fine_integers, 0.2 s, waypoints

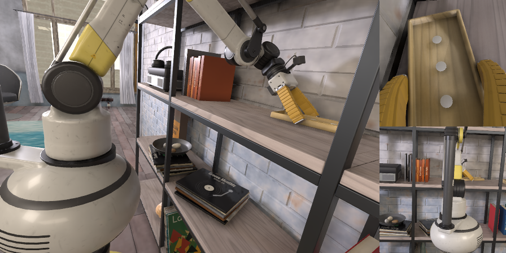R 171 -639 466, -49 -50 -71, -71 70 0, 96. Camera -421 -318 572, 96 6 -28, 9 -99 10
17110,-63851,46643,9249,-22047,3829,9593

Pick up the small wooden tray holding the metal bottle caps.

16675,-63173,48043,9251,-22050,3829,8615
